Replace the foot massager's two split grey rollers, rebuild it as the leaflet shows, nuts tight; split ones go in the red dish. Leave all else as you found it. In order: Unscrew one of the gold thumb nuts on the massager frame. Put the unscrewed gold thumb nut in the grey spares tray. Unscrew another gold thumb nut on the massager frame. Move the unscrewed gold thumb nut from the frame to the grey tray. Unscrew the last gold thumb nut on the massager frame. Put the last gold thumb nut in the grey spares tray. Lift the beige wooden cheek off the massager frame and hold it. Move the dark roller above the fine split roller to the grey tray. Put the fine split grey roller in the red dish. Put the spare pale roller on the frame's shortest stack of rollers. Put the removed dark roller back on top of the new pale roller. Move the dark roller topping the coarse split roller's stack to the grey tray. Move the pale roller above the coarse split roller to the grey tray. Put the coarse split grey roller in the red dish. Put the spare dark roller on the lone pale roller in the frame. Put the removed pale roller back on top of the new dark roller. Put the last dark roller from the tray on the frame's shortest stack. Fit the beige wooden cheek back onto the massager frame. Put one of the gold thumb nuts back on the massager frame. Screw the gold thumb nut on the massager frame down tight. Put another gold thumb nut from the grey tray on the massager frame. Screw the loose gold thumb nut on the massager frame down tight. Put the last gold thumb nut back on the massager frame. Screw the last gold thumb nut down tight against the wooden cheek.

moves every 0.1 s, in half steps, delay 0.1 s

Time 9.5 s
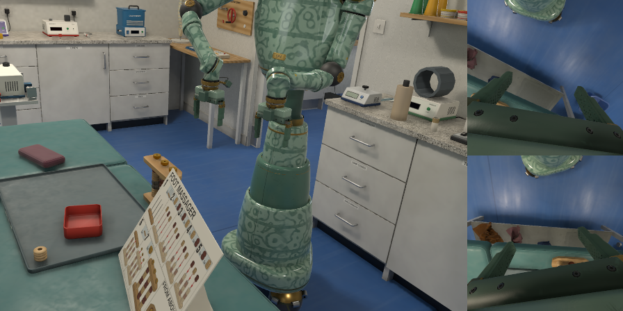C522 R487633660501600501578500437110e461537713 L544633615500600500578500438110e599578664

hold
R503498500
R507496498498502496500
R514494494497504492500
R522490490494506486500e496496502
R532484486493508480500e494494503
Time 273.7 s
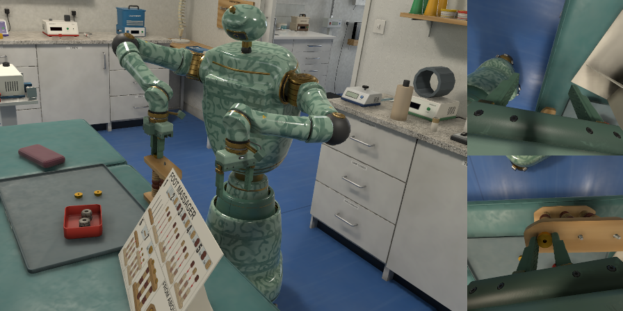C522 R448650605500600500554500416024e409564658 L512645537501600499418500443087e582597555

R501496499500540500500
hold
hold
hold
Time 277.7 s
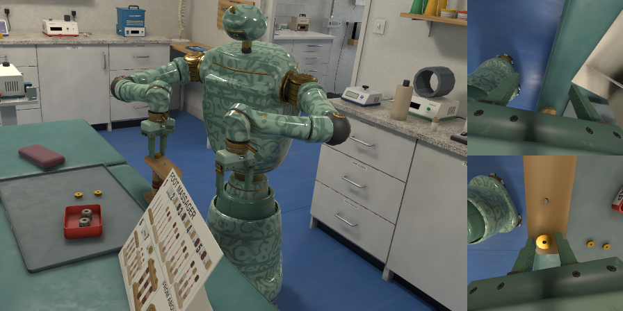C522 R448650605500600500432500427026e404607662 L512645537500600499418500443087e582597555

R500498500500500500500
hold
R500500500500524500494
R500500500499566501500
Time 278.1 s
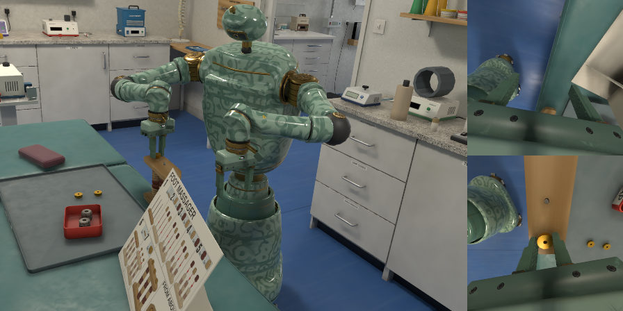C522 R448650605500600500427500431026e404606662 L512645537500600499418500443087e582597555

R500498500499598501500e494476500
R500498500499606501500
R500498500497606500500
R500498500497606500500
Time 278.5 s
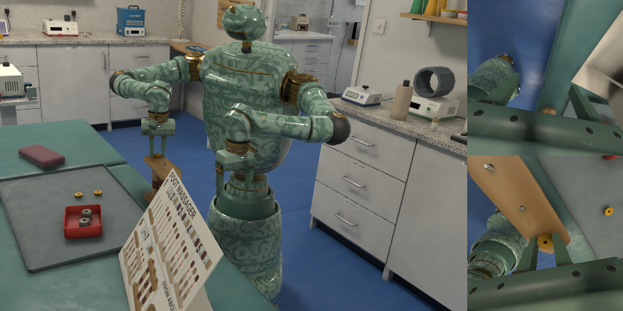C522 R448650605500600500400500500026e403601662 L512645537500600499418500443087e582597555

R500498500499608501500
R500498500500608500500
R500498500500606500500
R500498500499606501500
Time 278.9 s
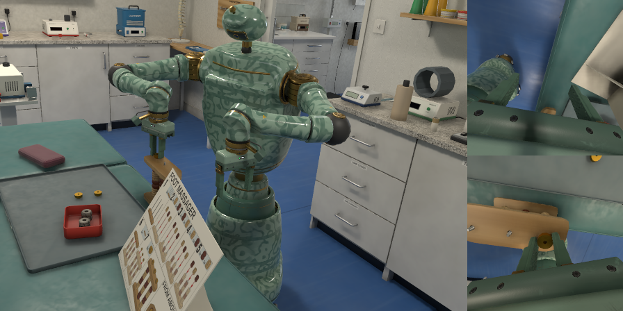C522 R448650605500600500431500572026e402594662 L512645537501600499418500443087e582597555

R500498500499606501500
R500498500500608500500
R501498499499608499500
R501498499497606500500
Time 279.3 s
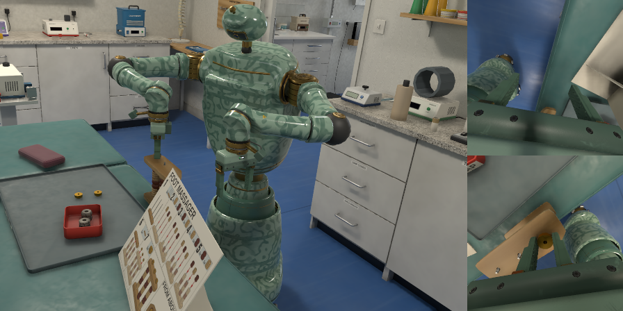C522 R448650605500600500505500600026e402587661 L512645537500600499418500443087e582597555

R501498499499606501500
R501498499499606501500
R501498499497608500500
R501498499497606500500
